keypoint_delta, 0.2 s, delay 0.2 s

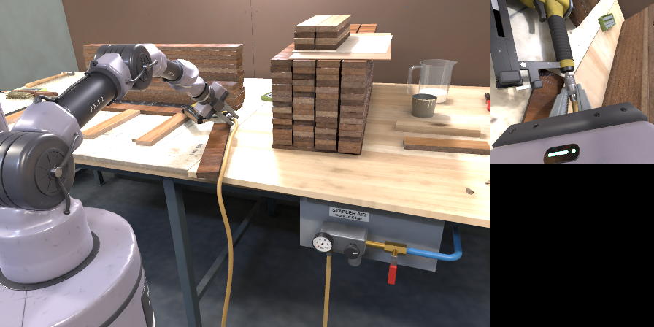R -72 438 1276, 49 71 50, 65 -68 34, 19. Camera 1259, -3 43 90, 100 6 0

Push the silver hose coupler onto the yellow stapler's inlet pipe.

R495500509509486511484512499
